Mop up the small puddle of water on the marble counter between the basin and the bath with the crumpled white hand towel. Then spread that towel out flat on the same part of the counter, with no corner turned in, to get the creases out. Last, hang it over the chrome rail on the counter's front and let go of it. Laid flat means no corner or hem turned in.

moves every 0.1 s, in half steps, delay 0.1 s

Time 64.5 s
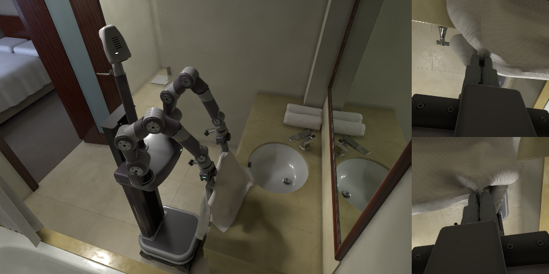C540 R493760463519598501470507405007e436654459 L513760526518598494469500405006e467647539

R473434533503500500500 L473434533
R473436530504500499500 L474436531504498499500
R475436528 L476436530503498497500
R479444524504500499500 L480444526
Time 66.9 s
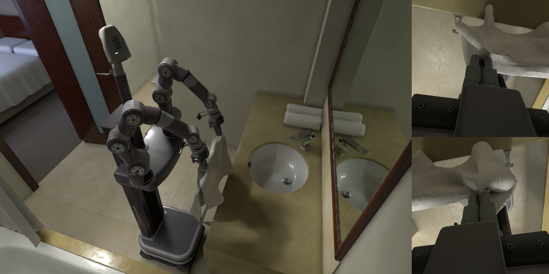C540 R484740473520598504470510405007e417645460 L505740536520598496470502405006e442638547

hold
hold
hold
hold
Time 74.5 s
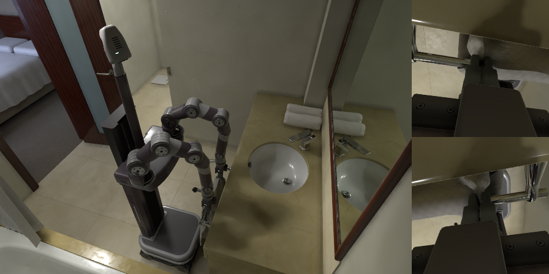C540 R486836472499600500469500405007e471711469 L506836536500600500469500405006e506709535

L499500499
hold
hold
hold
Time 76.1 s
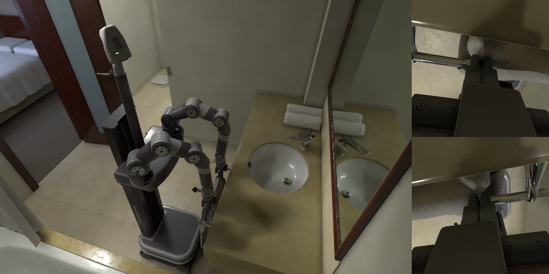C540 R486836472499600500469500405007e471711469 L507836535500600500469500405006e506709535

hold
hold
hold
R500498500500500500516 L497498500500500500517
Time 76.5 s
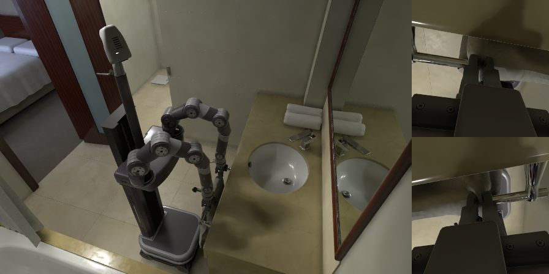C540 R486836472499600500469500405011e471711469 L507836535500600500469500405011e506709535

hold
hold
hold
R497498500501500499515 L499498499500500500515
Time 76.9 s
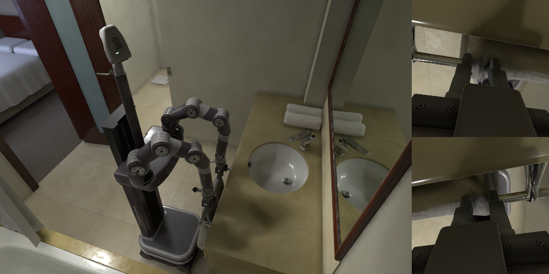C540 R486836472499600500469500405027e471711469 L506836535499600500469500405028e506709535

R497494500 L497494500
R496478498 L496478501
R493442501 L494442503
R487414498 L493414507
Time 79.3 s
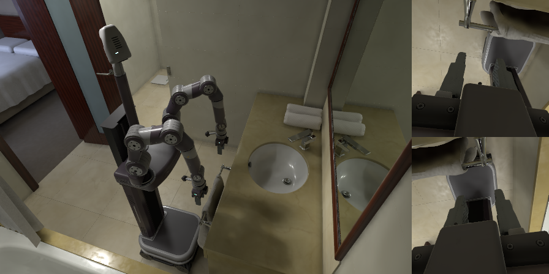C540 R476791457500600500469500405042e453668457 L507791554499600500469500405043e490666552

hold
hold
hold
hold
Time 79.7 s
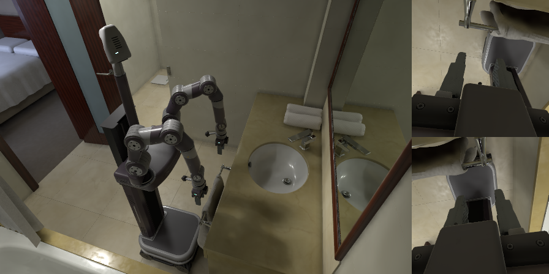C540 R476791457500600500469500405042e453668457 L507791554499600500469500405043e490666552

hold
hold
hold
hold
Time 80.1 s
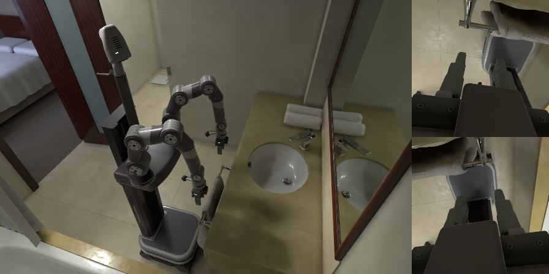C540 R476791457500600500469500405042e453668457 L507791554499600500469500405043e490666552

hold
hold
hold
hold
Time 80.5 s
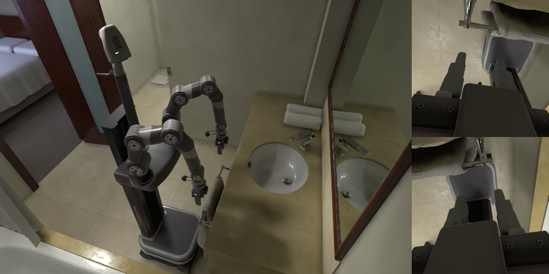C540 R476791457500600500469500405042e453668457 L507791554499600500469500405043e490666552

hold
hold
hold
hold
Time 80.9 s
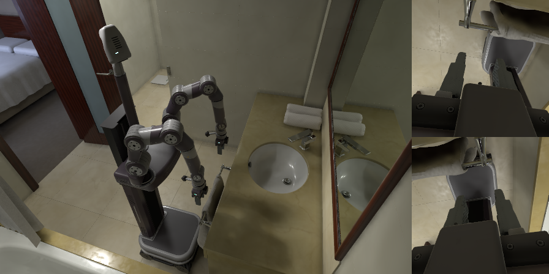C540 R476791457500600500469500405042e453668457 L507791554499600500469500405043e490666552

done
